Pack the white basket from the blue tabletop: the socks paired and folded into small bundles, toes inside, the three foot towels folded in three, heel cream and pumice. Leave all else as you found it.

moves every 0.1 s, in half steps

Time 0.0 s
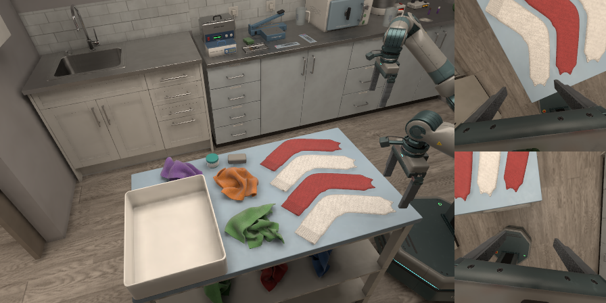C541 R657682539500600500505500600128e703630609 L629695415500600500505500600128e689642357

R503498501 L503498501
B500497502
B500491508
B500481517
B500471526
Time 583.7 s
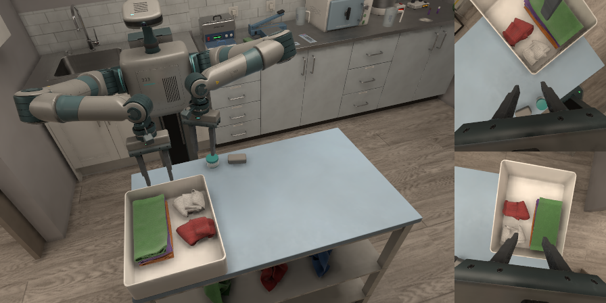C541 R432677422505599483403500474065e345609445 L469680459497599489405500531058e542603511

R515506594e515482506 L575506547496544501500
R516508594498500501505 L575506547496542501500
R516510594500500500500 L574506545496542501500
R518512593499500498500 L572506546496542501500
R522512592499500498500 L570506546496542501500e557538582
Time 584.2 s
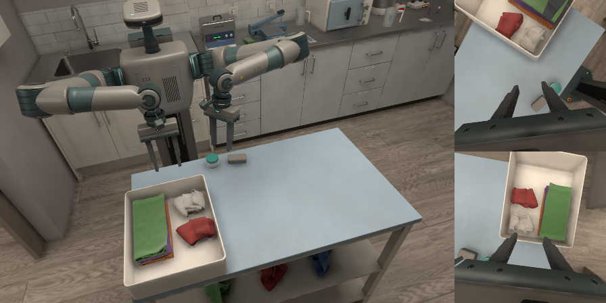C541 R436679441505598482403500474070e348605446 L484682468491599488419500559061e558611528

R524516591497500499500 L568508547497542503500e554538585
R528520592 L566508547497542503500
R531526593498498501503 L566510547497542503503
R537530593 L566512546497542503500
R539536592497500499500 L565514544497542503500
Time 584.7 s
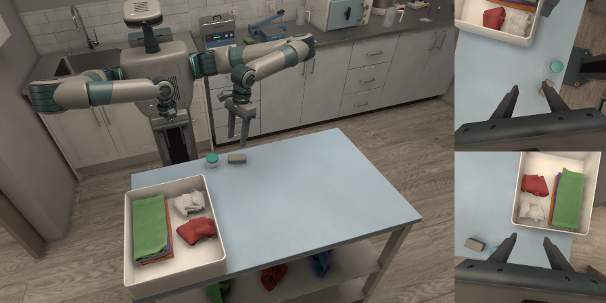C541 R443683459505598480404500474073e360603447 L499684477485598489440500580064e568620546

R544540593 L563514544499542503500
R546542592499500498503e594506515 L562516547499542503500
R550546593499500498500 L560516547499542503500
R553548594 L560516547499542503500
R557552595497500499500 L560518547499542503500e513528565
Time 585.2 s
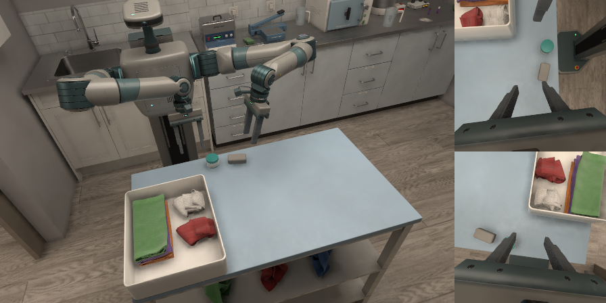C541 R453692478506597478403500474076e379604450 L512687486479598493467500594064e573629561

R559556594 L558520546499542503503
R563558593497498499500 L558520546499540503500
R561556587499498498503 L552520544499538503500
R544540563 L538514532500528500500
R522522535499500498500 L518506517500516500500
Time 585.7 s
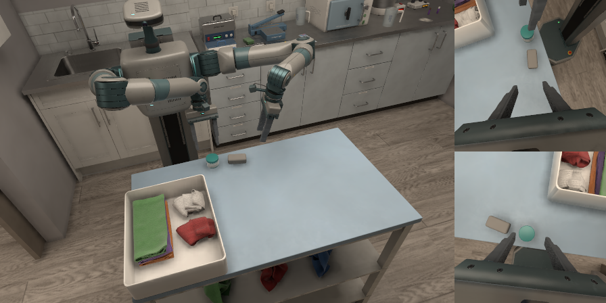C541 R466704496506597477404499474079e403610457 L524692495476597498494500600067e575634573

R504506513
hold
hold
hold
hold
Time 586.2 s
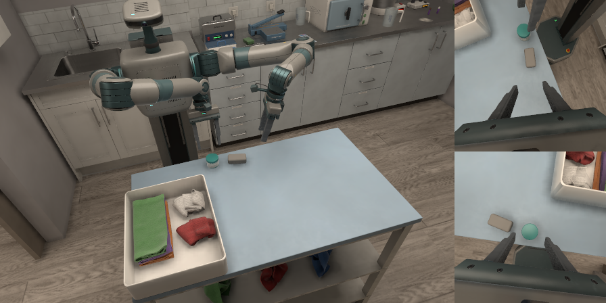C541 R467705497506597477404500474079e405610458 L524692495476597499497500600067e575634573

hold
hold
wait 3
R497500499 L496498499
R497500497
hold
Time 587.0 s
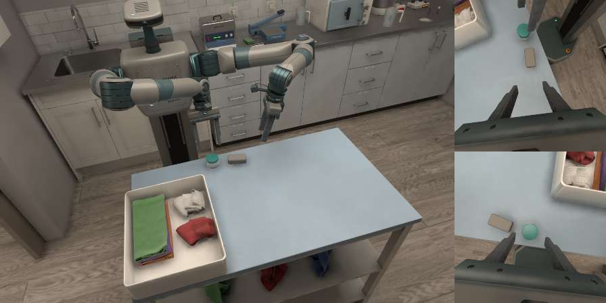C541 R467705497506597477404500474079e404611458 L524692495476597499496500600067e575634573

hold
hold
hold
R499518498
R500538494
R501556489
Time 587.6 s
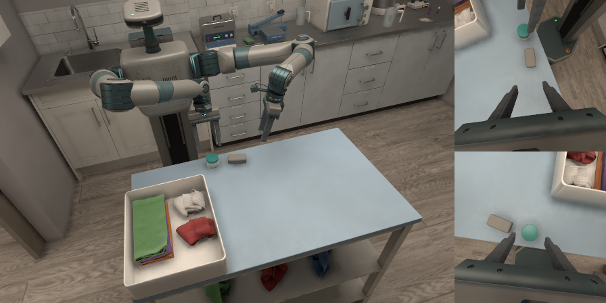C541 R467707496506597477404500474079e405612457 L524692495476597499496500600067e575634573

R500562487
R502562487
R502562487
R503562489e511540496
R503558489
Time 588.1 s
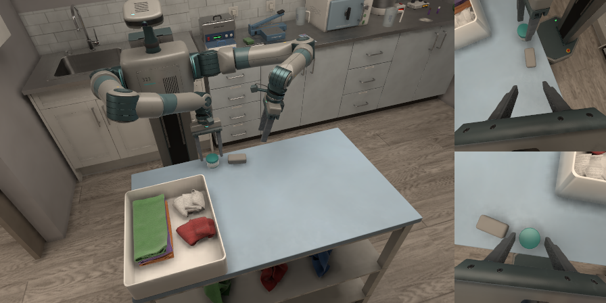C541 R468720493506597477404500474079e406621456 L524692495476597499496500600067e575634573

R499540492
R499520496
hold
hold
hold
R498498501500500500497
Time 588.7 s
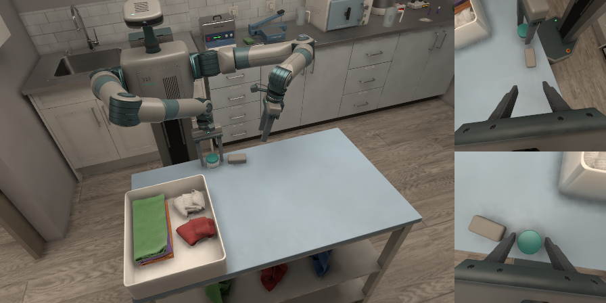C541 R468726492506597477404500474079e407624455 L524692495476597499496500600067e575634573

hold
R498498501500502500497
hold
R498498501500500500497
hold
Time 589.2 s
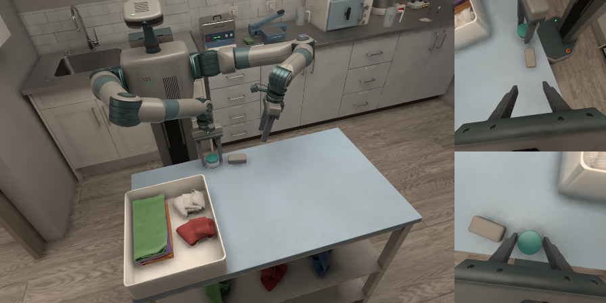C541 R468726492506597477403500474070e407624455 L524692495476597499496500600067e575634573

R498498501500500500497
hold
R498500501500500500497
hold
R499498503499500498497
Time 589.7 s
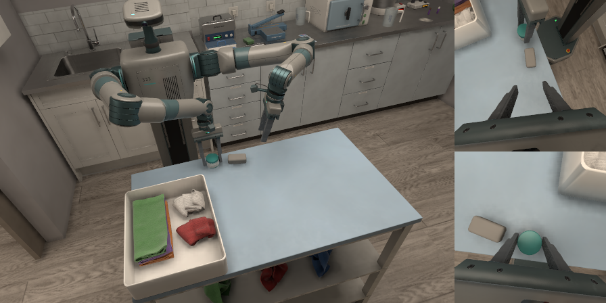C541 R468726492506597477403500474064e407625455 L524692495476597499496500600067e575634573

hold
R496498501500500500497
R496498501500500500500
R496498501500500500497
R498498501
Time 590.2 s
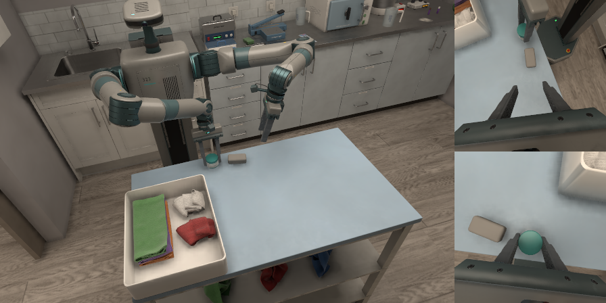C541 R468726492506597477403500474056e407625455 L524692495476597499496500600067e575634573

R498498501500500500497
hold
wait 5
R496456501
R495414497 L497498503
R492382494 L495498504
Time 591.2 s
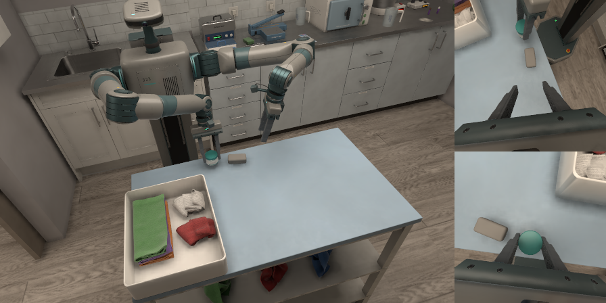C541 R468718491506597477403500474056e406621455 L524692495476597499496500600067e575634573

R487380492 L491498505
R483394487 L491500503
R482410483 L490500501
R481430475 L488502502
R478444465 L486502503
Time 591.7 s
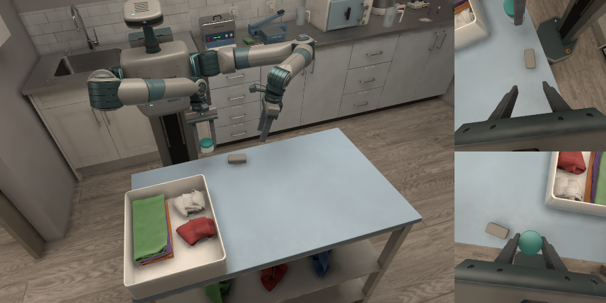C541 R465699488506597477403500474056e397608455 L523693496476597499496500600067e575634573

R473454450e444474485 L482504504
R468458435 L480506503
R464462417 L478508503
R460466406 L475510502
R459470396 L473510503500502500500
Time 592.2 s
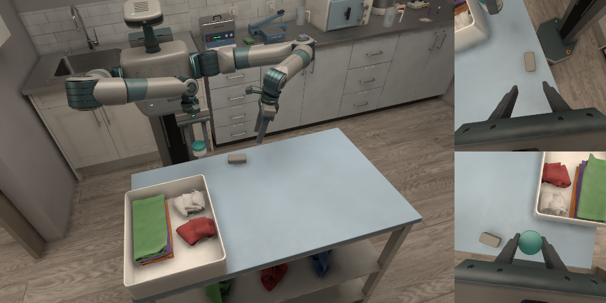C541 R458691473506597477403500474056e383604451 L519694496476597499496500600067e575634572

R459472389498500501500 L473512503
R458476386 L473512503
R459480383e422510482 L473512503
R461486384e429514484 L473512503
R465490387e439516487 L473510503500502500500
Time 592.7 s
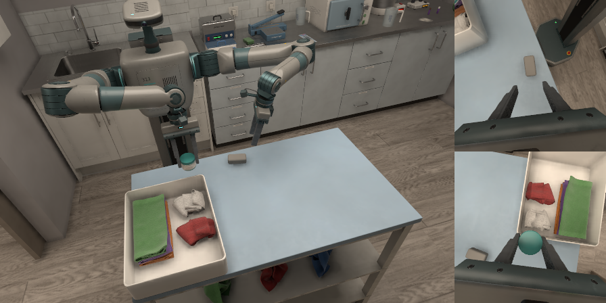C541 R450687449506597477403500474056e366606446 L514697496476597499497500600067e575634569

R467494389e449520487 L475510502
R470496390e458522489 L478508503
R472498383e465524489 L478508503
R472498379e472524491 L478508503
R473500374 L477508501
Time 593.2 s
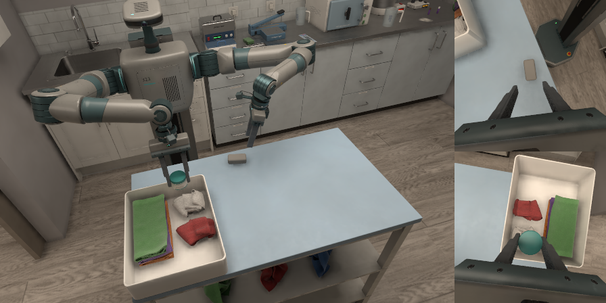C541 R445687425506597477403500474056e356610444 L510700496476597499498500600067e575634567

R473502370 L478508503500502500500
R475502367 L478506503
R475504367 L478506503
R478504370 L480506503
R479504374 L480508503
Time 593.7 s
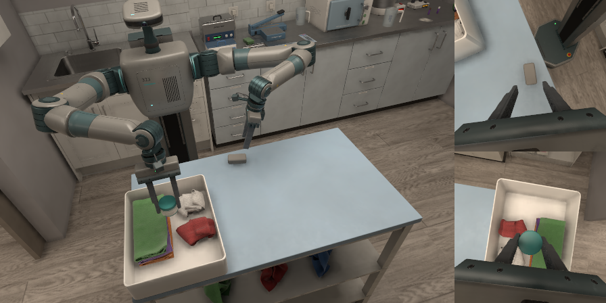C541 R440688397506597477403500474056e355617442 L506701497476597500499500600067e574634564

R481506380 L480508503e496494482
R481506386 L480510503
R482508396 L480510503
R486508408 L482510502500502500500
R489508422 L482512502
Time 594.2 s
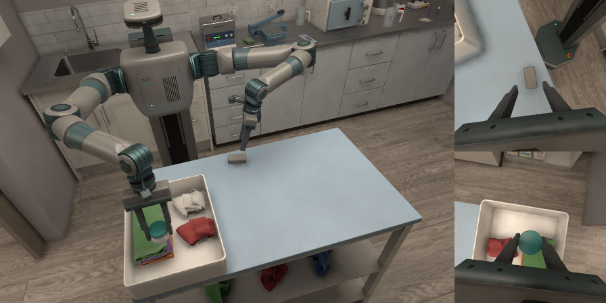C541 R436690375506597477403500474056e362623441 L502704497476597500500500600067e574634561

R491510435 L484514501
R494514449 L484518503
R493520460 L486520503
R493528466 L486526503
R492534471 L485530501
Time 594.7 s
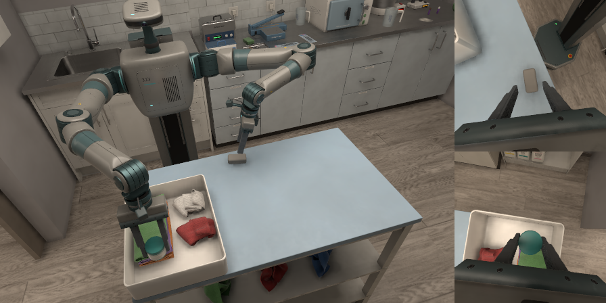C541 R435695365506597477403500474056e369628441 L500709497476597500500500600067e574635559

R495542478 L485534501
R495544485 L488534502
R496530493 L492524501
R497516499
hold
